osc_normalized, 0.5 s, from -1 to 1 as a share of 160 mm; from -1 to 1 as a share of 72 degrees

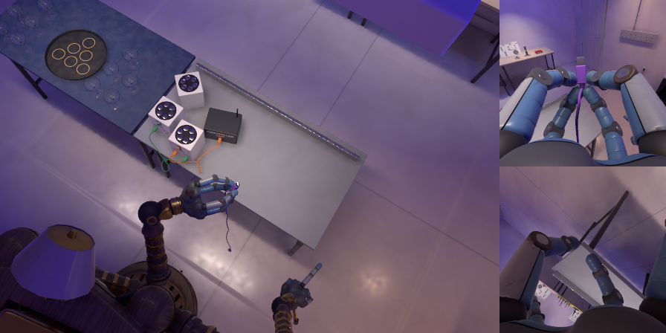R 406 -757 937, 48 -31 -82, 36 92 -14, 24, tips 0 -22 178, 146 0 158, 0 22 179, -146 0 158. L 535 -334 1569, 64 -77 -4, -53 -48 70, 13, tips 0 20 177, 20 -4 177, -2 -13 174, -12 0 173. Base. Camera 158 -482 2877, 35 9 -93, 37 -93 5

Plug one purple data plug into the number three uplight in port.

[0.000, 0.000, 0.000, 0.000, 0.000, 0.000, 0.76, 0.000, 0.000, 0.000, 0.000, 0.000, 0.000, 0.000, 0.000, 0.000, 0.000, 0.000, 0.000, 0.000, 0.000, 0.000, 0.000, 0.000, 0.000, 0.99, 0.000, 0.000, 0.000, 0.000, 0.000, 0.000, 0.000, 0.000, 0.000, 0.000, 0.000, 0.000, 0.000, 0.000, 0.000]
